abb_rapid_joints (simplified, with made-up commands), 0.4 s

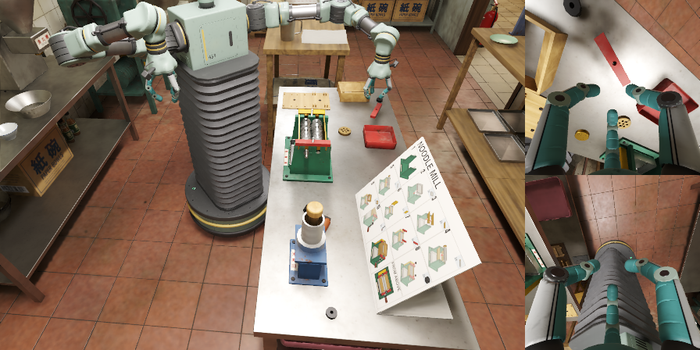R joints 125 67 -96 123 -112 131 -2, 347 -327 312, 0 0 -100, -98 -22 0, 42, tips 0 -29 146, 25 15 147, -25 15 146. L joints 99 60 -108 70 -112 97 5, 530 506 117, 0 0 -100, 90 43 0, 44, tips 0 30 147, 25 -14 146, -26 -15 146. Torso joints 367. Base. Camera 1319 -596 853, -61 39 -69, 56 83 -3
T_ROB_R: MoveAbsJ [125.4,66.9,-96.0,123.0,-111.5,131.4,-1.9], v10, fine, tool0;
T_ROB_R: g_MoveTo 42.5;
T_ROB_R: Set_thumb [0.0,-29.1,146.3];
T_ROB_R: Set_index [25.2,14.7,146.7];
T_ROB_R: Set_middle [-25.4,14.9,146.3];
T_ROB_L: MoveAbsJ [98.6,59.7,-108.2,69.9,-112.0,97.3,4.7], v10, fine, tool0;
T_ROB_L: g_MoveTo 43.6;
T_ROB_L: Set_thumb [0.0,30.3,146.5];
T_ROB_L: Set_index [25.5,-14.5,146.3];
T_ROB_L: Set_middle [-25.8,-15.0,146.4];
Set_torso [367.3];
Set_base [0.0,0.0,0.0];

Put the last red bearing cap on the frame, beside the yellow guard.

T_ROB_R: g_MoveTo 42.2;
T_ROB_R: Set_thumb [0.0,-29.6,146.2];
T_ROB_R: Set_index [25.1,14.7,146.7];
T_ROB_R: Set_middle [-25.2,14.6,146.2];
T_ROB_L: MoveAbsJ [94.2,57.8,-107.4,61.2,-109.7,94.1,0.5], v100, fine, tool0;
T_ROB_L: g_MoveTo 44.1;
T_ROB_L: Set_thumb [0.0,30.5,146.8];
T_ROB_L: Set_index [25.8,-14.6,146.4];
T_ROB_L: Set_middle [-26.0,-15.3,146.5];
Set_base [0.0,-0.1,0.0];
